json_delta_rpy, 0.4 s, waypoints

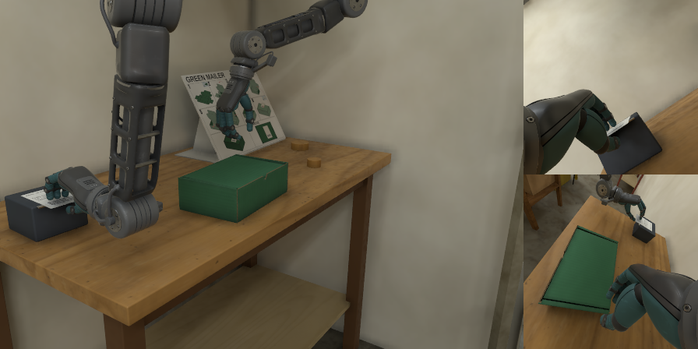R 91 -124 151, -9 -34 -94, 23 91 -35, 30, tips 15 24 125, 21 69 125, 4 69 125, -12 69 122. L 172 351 78, 80 -2 -60, -60 2 -80, 20, tips 15 -30 125, 21 -64 126, 4 -65 126, -13 -65 122. Base. Camera -665 870 419, 55 -78 -30, -82 -57 1

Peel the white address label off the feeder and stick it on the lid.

{"right": {"position": {"x": -0.1, "y": 0.3, "z": 0.1}, "thumb": {"thumb_x": 0.1, "thumb_y": 0.1, "thumb_z": 0.0}, "index": {"index_x": 0.0, "index_y": -0.5, "index_z": 0.5}, "middle": {"middle_x": 0.0, "middle_y": -0.1, "middle_z": 0.0}, "ring": {"ring_x": 0.0, "ring_y": -0.1, "ring_z": 0.0}}, "left": {"position": {"x": -0.1, "y": 0.0, "z": 0.0}, "grip": 0.04, "thumb": {"thumb_x": 0.1, "thumb_y": -7.9, "thumb_z": 0.0}, "index": {"index_x": 0.0, "index_y": 10.8, "index_z": 0.1}, "middle": {"middle_x": 0.0, "middle_y": 9.1, "middle_z": -0.2}, "ring": {"ring_x": 0.0, "ring_y": 7.7, "ring_z": 0.0}}, "base": {"forward": 0.2, "left": 0.0, "turn_left": 0.0}}
